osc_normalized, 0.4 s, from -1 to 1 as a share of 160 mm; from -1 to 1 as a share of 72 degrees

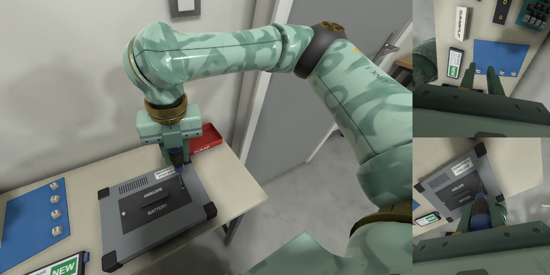R 397 -78 200, -4 2 -100, -24 -97 -1, 29. L 443 360 170, 1 -1 -100, 100 0 1, 24. Base. Camera 165 -35 505, 61 -31 -73, -45 -89 0

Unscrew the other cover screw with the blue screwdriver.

[0.007, -0.009, 0.006, -0.004, -0.003, 0.696, 0.99, 0.000, 0.000, 0.000, 0.000, 0.000, 0.000, 0.56, 0.000, 0.000, 0.000]
